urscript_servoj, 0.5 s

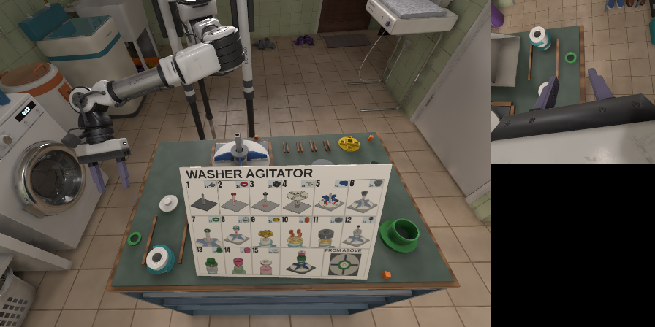R joints -25 102 97 105 121 81 -95, 824 -202 148, 64 11 -76, 17 -99 0, 54. Torso joints 680. Base. Camera 1147 185 627, -62 -5 -78, 0 100 -7
servoj([-0.4289, 1.7875, 1.6976, 1.8279, 2.1121, 1.4163, -1.6667])
rq_move(131)
set_torso([0.680])
set_base([0.000, 0.000, 0.0000])

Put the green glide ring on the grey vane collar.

servoj([-0.1201, 1.6504, 1.7730, 1.2713, 2.0648, 1.6164, -1.9192])
set_base([0.000, 0.000, 0.0001])
